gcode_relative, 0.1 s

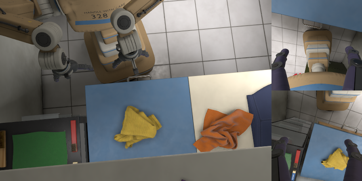R 332 -241 1069, 0 0 -100, 0 100 0, 126, tips 0 -74 146, 0 74 147. L 346 0 1037, 0 0 -100, 0 -100 0, 126, tips 0 75 146, 0 -74 147. Base. Camera 586 -62 1972, -12 4 -99, 33 95 0

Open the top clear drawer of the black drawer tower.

M100 (base) 0.0 0.0 -3.0
